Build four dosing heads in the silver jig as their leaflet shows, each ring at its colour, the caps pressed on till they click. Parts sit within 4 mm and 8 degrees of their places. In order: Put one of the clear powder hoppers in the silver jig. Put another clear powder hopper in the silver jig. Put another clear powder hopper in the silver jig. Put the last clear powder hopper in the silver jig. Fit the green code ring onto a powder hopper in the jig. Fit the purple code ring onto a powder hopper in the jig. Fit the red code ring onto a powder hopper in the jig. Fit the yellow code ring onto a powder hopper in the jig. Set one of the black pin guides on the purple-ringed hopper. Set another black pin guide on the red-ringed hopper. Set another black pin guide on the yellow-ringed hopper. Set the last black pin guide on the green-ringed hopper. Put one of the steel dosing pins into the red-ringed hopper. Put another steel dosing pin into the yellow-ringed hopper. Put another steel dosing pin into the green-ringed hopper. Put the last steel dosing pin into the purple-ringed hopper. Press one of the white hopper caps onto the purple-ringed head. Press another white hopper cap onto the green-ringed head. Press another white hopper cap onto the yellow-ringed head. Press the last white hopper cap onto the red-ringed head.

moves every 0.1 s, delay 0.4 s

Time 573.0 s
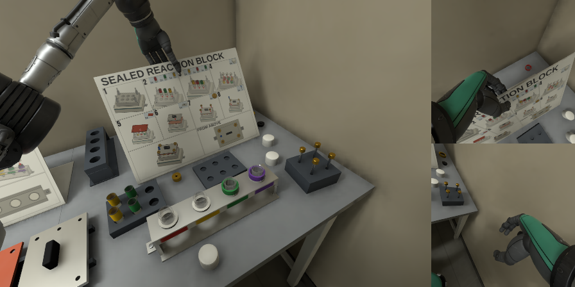C538 R586541266500600500549500587046t515516624i524577625m506577625r490540566l479539559e620536187 L464537389544588483534466413016t515470624i521441626m504438625r488437622l473437609e420526307 E522525

Lm500505500r500505500
Lt501490498i500505498m500501499
Lt503473490i499514494m500505497
Lt505460479i497523488m500508494r500505500l500504500
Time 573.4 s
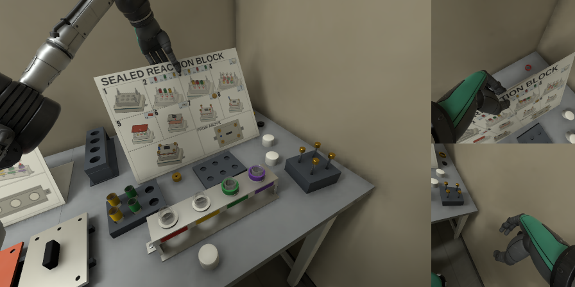C538 R586541266500600500549500587046t515516624i524577625m506577625r490540566l479539559e620537187 L464536389544588483534466412006t515467625i521448626m504444625r488444622l472443609e420526308 E522525

Lt505460477i496526486m500509495
Li494528485
Lt504463479i495529484m501508496r501507496
L501498495
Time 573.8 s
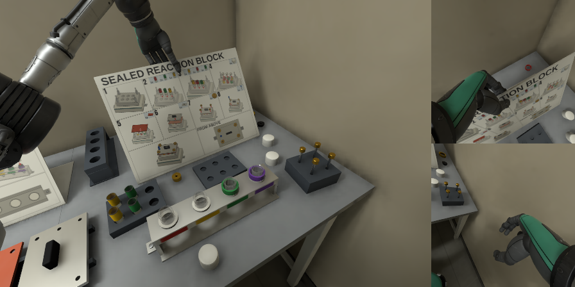C538 R586541266500600500549500587046t515516624i524577625m506577625r490540566l479539559e620536187 L464537389544588483534466413000t516464624i522450626m504449624r488449622l472447609e420526308 E522525

L505494487
L510488479
L513482475
L513474474500502500500
